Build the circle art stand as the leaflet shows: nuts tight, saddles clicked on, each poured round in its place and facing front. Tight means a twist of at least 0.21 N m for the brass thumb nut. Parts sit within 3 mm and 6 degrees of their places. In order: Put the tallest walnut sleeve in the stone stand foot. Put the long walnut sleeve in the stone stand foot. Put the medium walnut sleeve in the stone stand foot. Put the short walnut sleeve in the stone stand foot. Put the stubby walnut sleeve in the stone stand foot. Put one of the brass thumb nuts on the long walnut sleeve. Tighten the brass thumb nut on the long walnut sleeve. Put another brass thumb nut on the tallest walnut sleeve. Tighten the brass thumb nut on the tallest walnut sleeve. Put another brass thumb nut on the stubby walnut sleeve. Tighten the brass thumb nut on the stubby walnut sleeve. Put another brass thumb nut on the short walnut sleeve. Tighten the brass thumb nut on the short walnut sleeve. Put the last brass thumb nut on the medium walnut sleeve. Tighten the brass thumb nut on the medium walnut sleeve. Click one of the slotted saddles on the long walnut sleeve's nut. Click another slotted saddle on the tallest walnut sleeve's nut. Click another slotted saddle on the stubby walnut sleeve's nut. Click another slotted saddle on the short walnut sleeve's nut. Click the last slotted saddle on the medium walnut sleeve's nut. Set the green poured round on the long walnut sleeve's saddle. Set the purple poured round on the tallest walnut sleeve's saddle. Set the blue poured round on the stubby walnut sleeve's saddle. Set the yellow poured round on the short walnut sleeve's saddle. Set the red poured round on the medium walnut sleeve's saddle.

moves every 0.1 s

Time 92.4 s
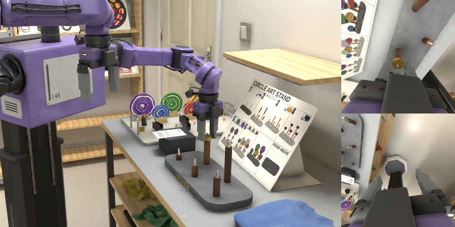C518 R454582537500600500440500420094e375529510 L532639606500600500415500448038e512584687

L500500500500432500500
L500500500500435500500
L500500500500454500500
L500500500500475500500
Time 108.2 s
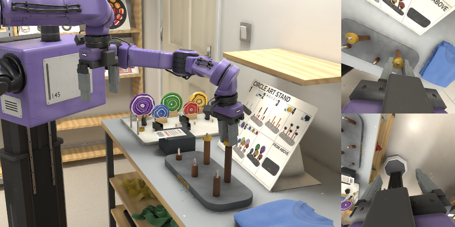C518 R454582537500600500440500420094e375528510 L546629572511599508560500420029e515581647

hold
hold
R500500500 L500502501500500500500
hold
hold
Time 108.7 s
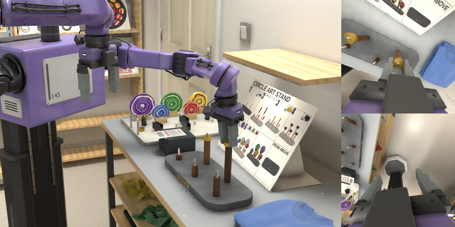C518 R454582537500600500440500420094e375528510 L546630571511599508559500420029e515581647

L500502501500500500511
hold
hold
hold
L499499499498500502500
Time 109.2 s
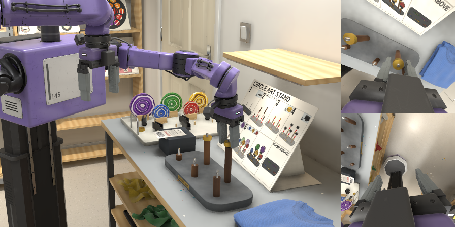C518 R454582537500600500440500420094e375528510 L546630572511599508559500420040e515582647

L499500499496500505500
L500500500494500508500
L500500500493500509500
L500500500494494507500
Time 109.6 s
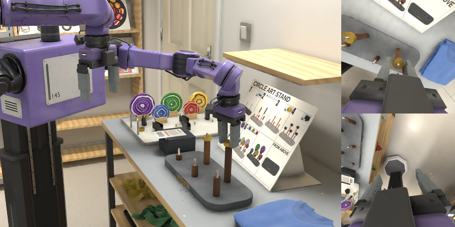C518 R454582537500600500440500420094e375528510 L546630572505600504559500420040e515582648

L499501500496483504500e501501504
L500500500499480502500
L499500500500485501500
L500499500500493500500
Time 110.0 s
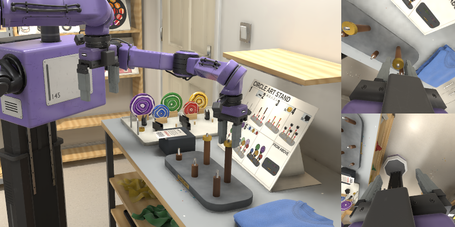C518 R454582537500600500440500420094e374529510 L546631572500600500573500431040e515582649

L500500500
L500500500500499500492
L500500500500500500500
hold
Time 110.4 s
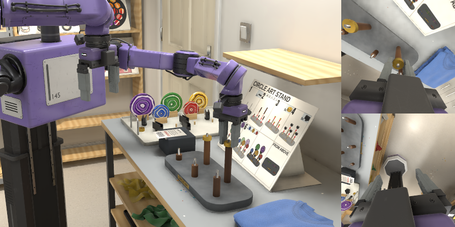C518 R454582537500600500440500420094e375529510 L546631572500600500574500433032e515582649

L500500500500500500492
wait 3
L500501500500500500492
hold
hold
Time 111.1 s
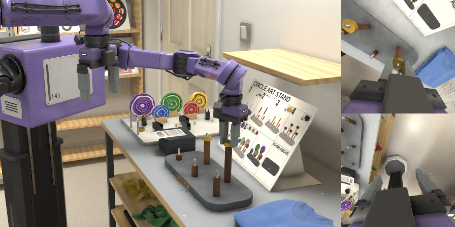C518 R454582537500600500440500420094e375529510 L546631571500600500574500433029e515582649

L500501500500523500500e499507500
L500501500500547500500
L500501500500566500500e498513499
L500501500500572500500
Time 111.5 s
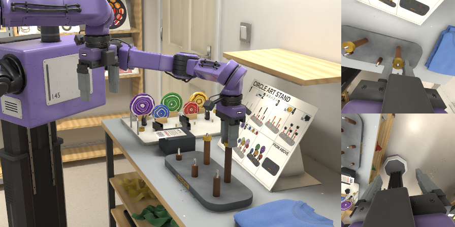C518 R454582537500600500440500420094e375529510 L546631571500600500533500406029e515584649

L500501500500573500500e498513497
L500501501500573500500
L500501501500573500500e497515498
L500501501500573500500
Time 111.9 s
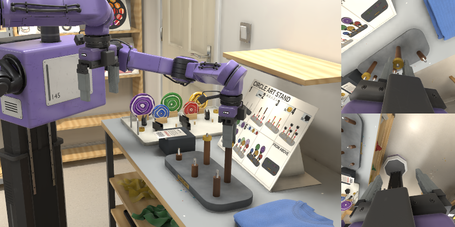C518 R454582537500600500440500420094e374529510 L546631571500600500452500412029e514587648

L500501501500573500500e497513497
L500501501500573500500e497512497
L500501501500573500500e496514496
L500501501500573500500
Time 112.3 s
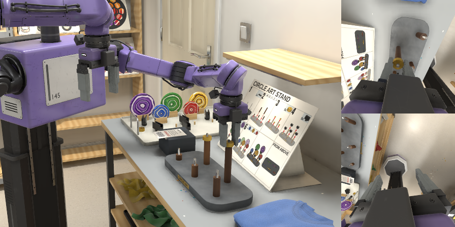C518 R454582537500600500440500420094e374529510 L546631571500600500405500467029e513592647

L500501501500573500500
L500501501500573500500
L500501501500572500500e501498501
L500501501500572500500
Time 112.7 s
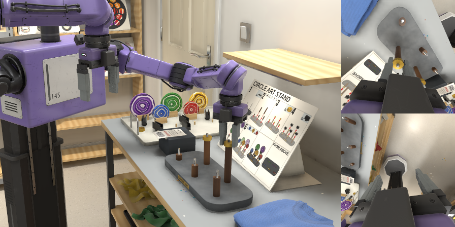C518 R454582537500600500440500420094e375528510 L546631571500600500418500557029e513593646

L500501501500572500500
L500501501500573500500
L500501501500573500500
L500501501500573500500
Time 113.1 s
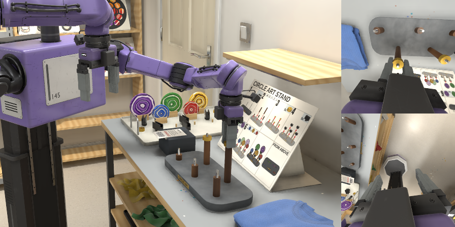C518 R454582537500600500440500420094e375528510 L546631571500600500488500599029e513593646

L500501501500573500500
L500501501500573500500e501498501
L500501501500573500500
L500501500500572500500
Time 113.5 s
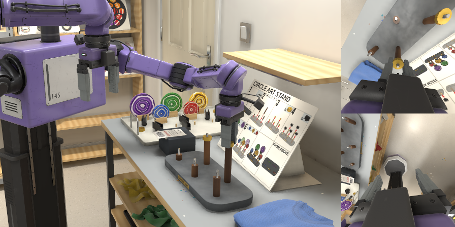C518 R454582537500600500440500420094e375528510 L546631571500600500566500575029e513593646

L500501500500572500500
L500501500500569500500
L500501500500550500500
hold
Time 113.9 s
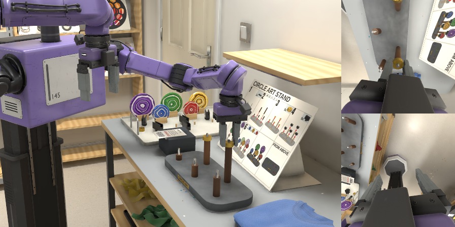C518 R454582537500600500440500420094e375528510 L546631571500600500598500518029e512594646

hold
hold
hold
L500501500500500500510
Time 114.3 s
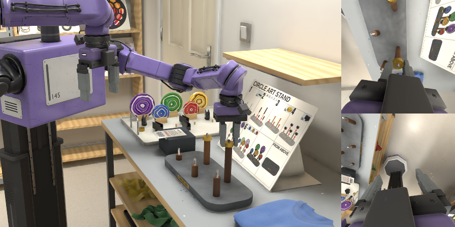C518 R454582537500600500440500420094e375528510 L546631571500600500599500510029e512594646

L500501500500500500509
L500500500500496500500
L500500500500478500500
L500499500500457500500e502494503
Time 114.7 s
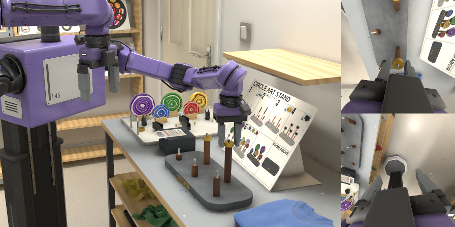C518 R454582537500600500440500420094e375529510 L546631571500600500599500516038e512594646

L500499500500440500500
L500500500500434500500e503490503
L500500500500432500500
L500500500500432500500e502491504
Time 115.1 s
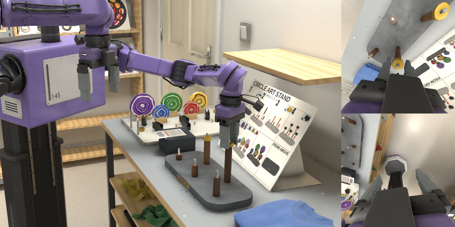C518 R454582537500600500440500420094e374529510 L546631571500600500556500583038e513590647

L500499500500432500500
L500499500500432500500e502491502
L500499500500432500500
L500500501500432500500e502491502
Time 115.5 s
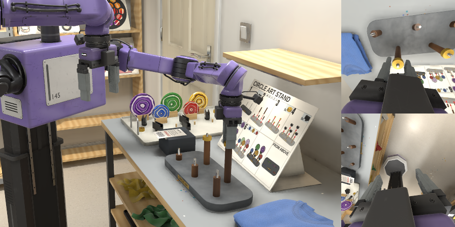C518 R454582537500600500440500420094e374529510 L546631571500600500481500598038e514587648

L500500500500432500500
L499500500500432500500e501491503
L500499500500432500500
L500499501500432500500e501491503
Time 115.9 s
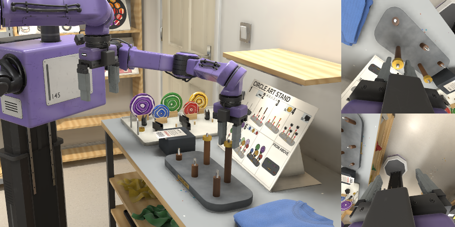C518 R454582537500600500440500420094e375528510 L546631571500600500417500556038e515583649

L500499501500432500500
L500500500500432500500
L500500500500432500500e501490499
L500500500500432500500
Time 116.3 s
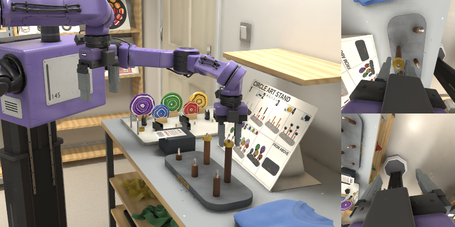C518 R454582537500600500440500420094e375528510 L546631571500600500402500481038e515579649

L499500500500432500500
L500499500500432500500e500488500
L500499500499432500500
L500499500499432500500e500490501
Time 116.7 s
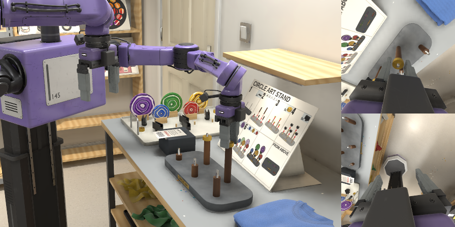C518 R454582537500600500440500420094e375529510 L546631571500600500444500417038e515576649

L500500500499432500500
L500499500500432501500e499489499
L500499500500432500500
L499499500500436500500e499490499
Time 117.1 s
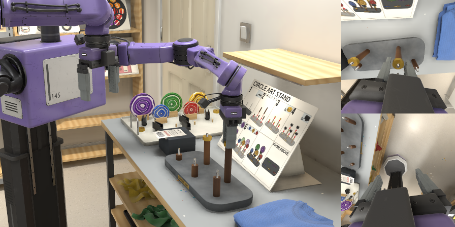C518 R454582537500600500440500420094e375528510 L546631571500600500519500402038e515571649

L500500500500454500500
L500500500500475500500
hold
L500500500500498500492
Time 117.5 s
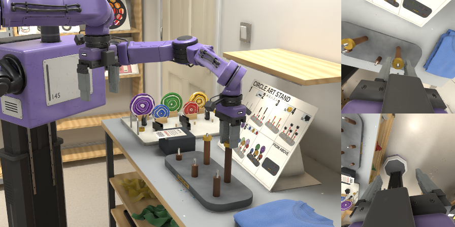C518 R454582537500600500440500420094e374529510 L546631571500600500548500412038e515570649

hold
L499500500500500500492
hold
L500500500500504500500
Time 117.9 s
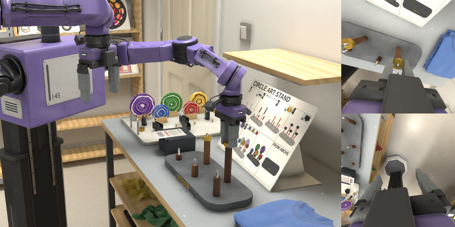C518 R454582537500600500440500420094e374529510 L546631571500600500548500412027e515570649

L500500500500524500500
L500500500500546500492e501509501
L500500500500564500500
L500500500500570500500e501515503
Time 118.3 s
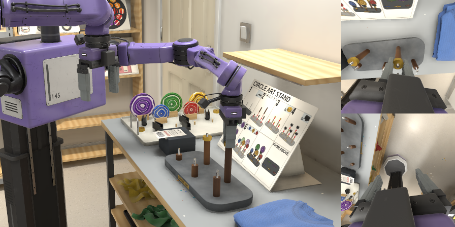C518 R454582537500600500440500420094e374529510 L546631571500600500499500400027e515572649

L499500501500572500500
L499500501500572500500e501514502
L499500501500573500500
Re500500500 L499500501500573500500e500515500
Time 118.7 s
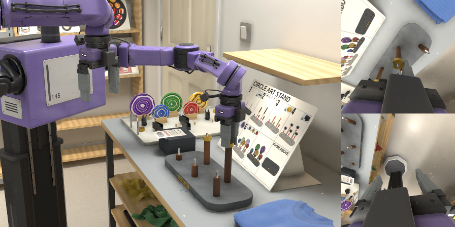C518 R454582537500600500440500420094e374529510 L546631571500600500425500433027e515576650

L500500501500573500500
L500500501500572500500e500514498
L500500501500572500500
L500500501500572500500e499515498
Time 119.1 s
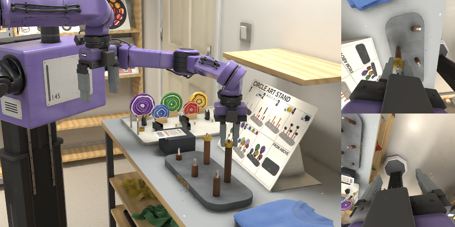C518 R454582537500600500440500420094e374529510 L546631571500600500401500511027e515580649

L500500501500573500500
L500500501500573500500e498514499
L500500501500573500500
L500500501500572500500e498513498
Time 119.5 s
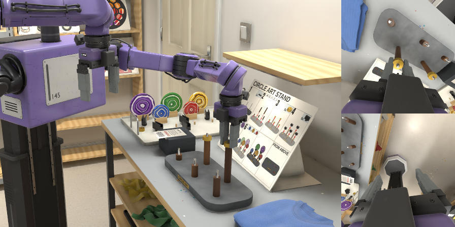C518 R454582537500600500440500420094e374528510 L546631571500600500442500581027e515584649

L500500501500572500500
L500500501500572500500e498512496
L500500501500572499500
L500500501500573499500e497514497
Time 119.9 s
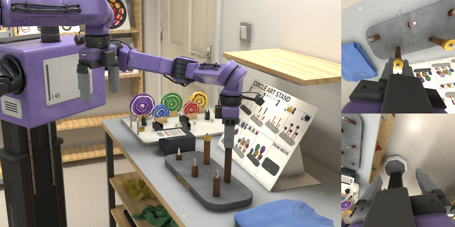C518 R454582537500600500440500420094e374529510 L546631571500600500520500598027e514588648

L500500501500573499500
L500500500500573500500e496513496
L500500500500572500500
L500500500500572500500e496512496
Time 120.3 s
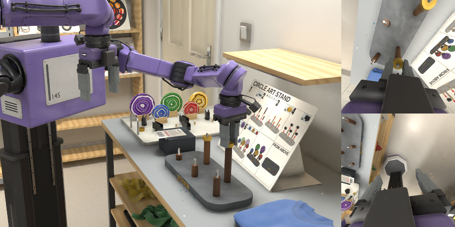C518 R454582537500600500440500420094e375528510 L546631571500600500586500550027e513592647

L500500500500572500500
L500500500500569500500e496512495
L500500500500550500500
hold
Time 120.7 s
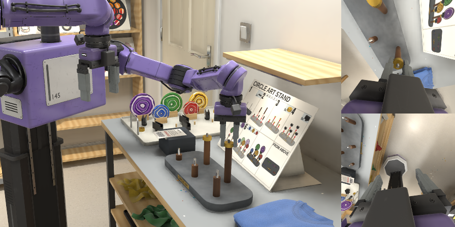C518 R454582537500600500440500420094e375529510 L546631571500600500598500482027e512595646

hold
L500500500500502500500
hold
hold
hold
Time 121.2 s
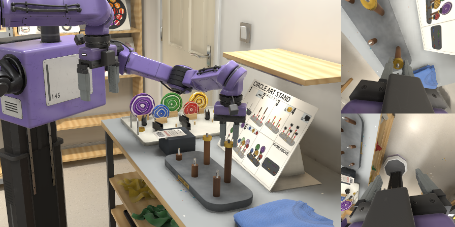C518 R454582537500600500440500420094e374529510 L546631571500600500597500478027e512596645

L500500500500500500511
hold
hold
hold
L500500500500487500500
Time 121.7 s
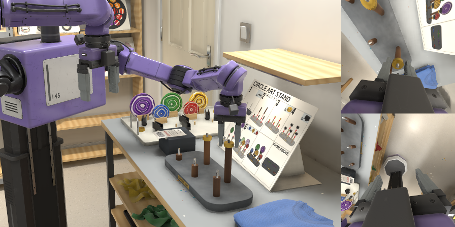C518 R454582537500600500440500420094e374529510 L546631571500600500598500478038e512596645

L500500500500465500500e502494502
L500500501500444500500
L499500500500432500500e503491504
L500500500500429500500
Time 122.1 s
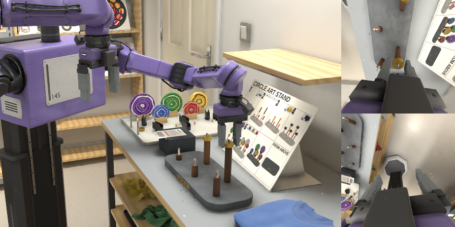C518 R454582537500600500440500420094e375529510 L546631571500600500593500538038e513593647

L500500500500428500500e503490503
L500499500500428500500e503489503
L500499500500427500500
L500499500500427500500e502490504
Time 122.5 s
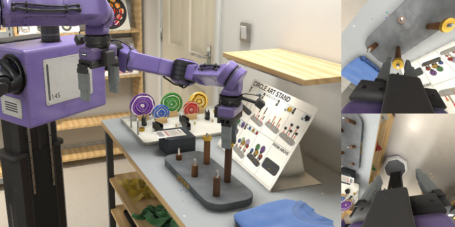C518 R454582537500600500440500420094e375529510 L546631571500600500534500594038e514590647

L500500501500427500500
L500500501500428500500e502491503
L500500500500428500500
L500499500500428500500e502489501
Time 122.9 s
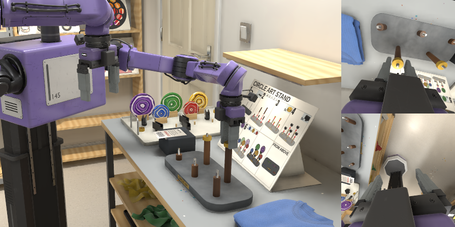C518 R454582537500600500440500420094e375529510 L546631571500600500453500588038e515586649

L500500500500427500500
L500499500500427500500e501490502
L500500500500427500500
L499500500500428500500e501489500
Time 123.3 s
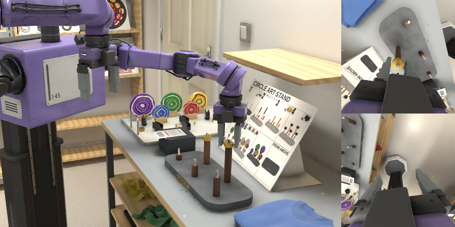C518 R454582537500600500440500420094e374529510 L546631571500600500406500534038e515582649

L500500501500428500500
L500500500500427500500e500489502
L500499500499427500500
L500499500500427500500e500490500
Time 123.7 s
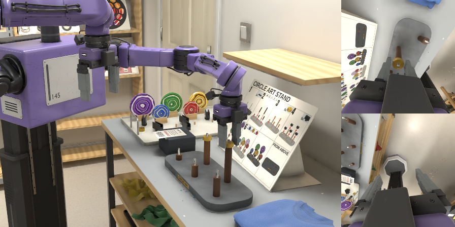C518 R454582537500600500440500420094e375529510 L546631571500600500417500444038e515578649

L500499500500428500500
L500500500500428500500e500490498
L500500500500428500500
L499500500499427500500e500489500
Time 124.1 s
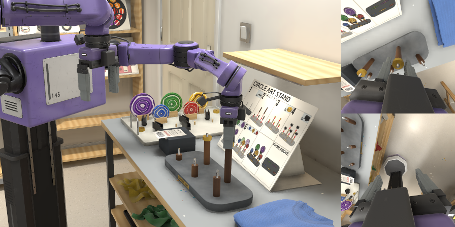C518 R454582537500600500440500420094e375528510 L546631571500600501486501401038e515574649

L500500500499427500500
L500500500499440500500
L500499500500462500500
hold
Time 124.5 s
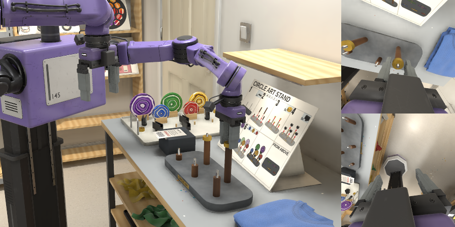C518 R454582537500600500440500420094e374528510 L546631571500600500547500412038e515569649

hold
L500500501500500500492
hold
hold
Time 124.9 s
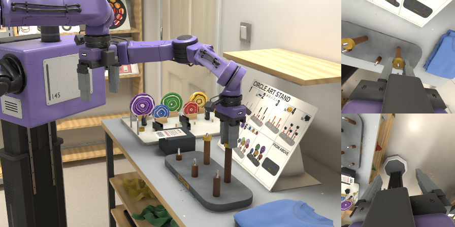C518 R454582537500600500440500420094e375528510 L546631572500600500548500413030e515569649

L500500500500500500492
hold
hold
L500500500500513500500e500506502
L500500500500535500492
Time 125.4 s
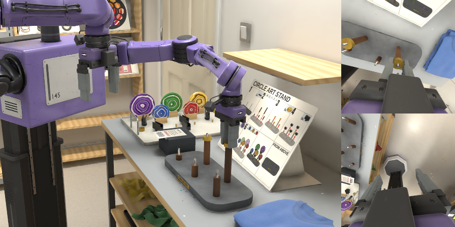C518 R454582537500600500440500420094e374528510 L546631571500600500548500412027e515569649

L500500500500556500500e501513502
L500500500500568500500
L500500501500571500500e501514502
L500500501500572500500
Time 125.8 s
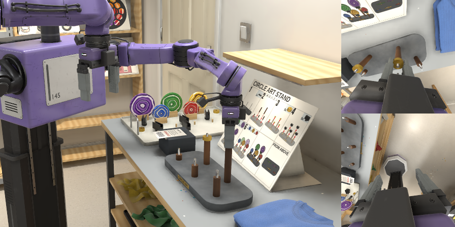C518 R454582537500600500440500420094e374529510 L546631571500600500489500401027e515573649

L500500501500572500500e501514501
L500500501500573500500
Re500500499 L500500501500573500500e500515499
L500500500500573500500
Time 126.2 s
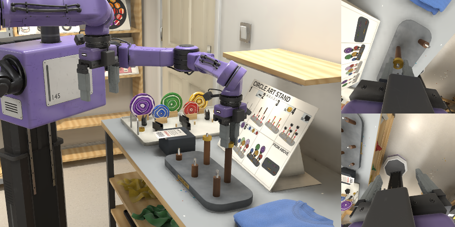C518 R454582537500600500440500420094e374529510 L546631571500600500413500450027e515577650

L500500500500573500500e499515498
L500500500500572500500
L500500501500572500500e499512499
L500500501500572500500
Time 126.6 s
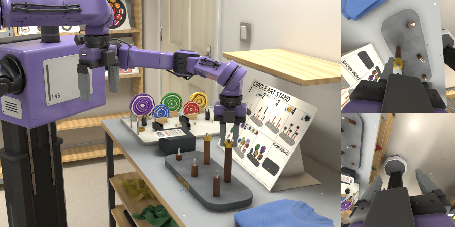C518 R454582537500600500440500420094e375529510 L546631571500600500405500530027e515582649

L500500501500573500500e498513500
L500500501500573500500
L500500501500573500500e498513498
L500500501500572500500
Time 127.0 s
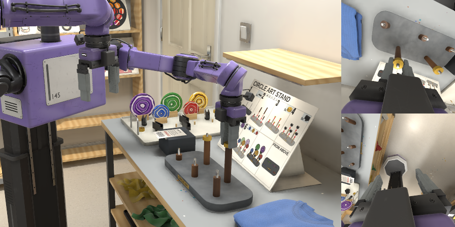C518 R454582537500600500440500420094e375529510 L546631571500600500459500591027e515585649

L500500501500572500500e497515497
L500500500500573500500
L500500500500573500500
L500500500500573500500e496513497
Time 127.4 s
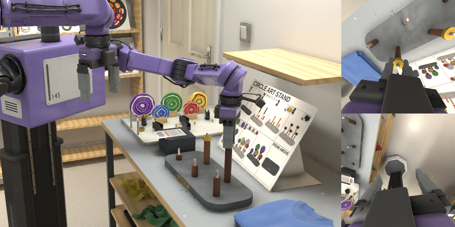C518 R454582537500600500440500420094e375529510 L546631571500600500540500591027e514589648

L500500501500572500500
L500500501500572500500e496514497
L500500501500573500500
L500500501500573500500e496512496
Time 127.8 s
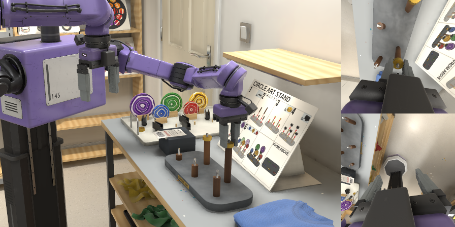C518 R454582537500600500440500420094e375529510 L546631571500600500595500532027e513593646

L500500501500560500500
L500500501500538500500
hold
hold
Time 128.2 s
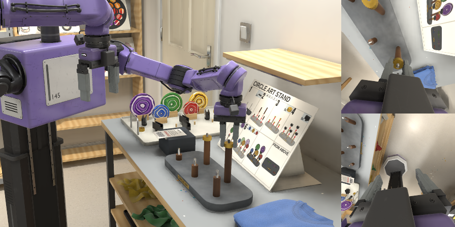C518 R454582537500600500440500420094e375529510 L546631571500600500598500478027e512596646

hold
hold
L500500500500500500511
hold
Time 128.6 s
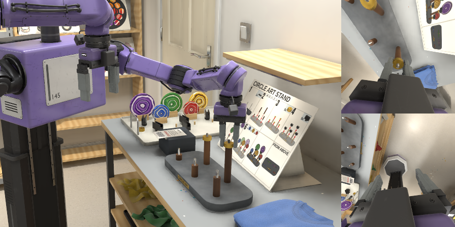C518 R454582537500600500440500420094e375529510 L546631571500600500597500477038e512596646

hold
hold
L500500500500496500500
L500500500500478500500
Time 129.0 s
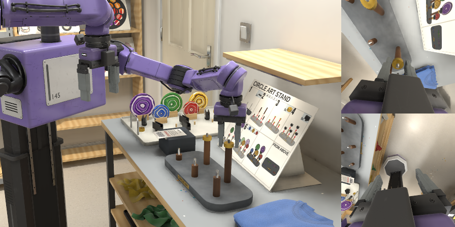C518 R454582537500600500440500420094e375529510 L546631571500600500598500479038e512596645

L500500501500457500500e502495503
L499500500500440500500
L499500500500434500500e502493504
L500500500500432500500
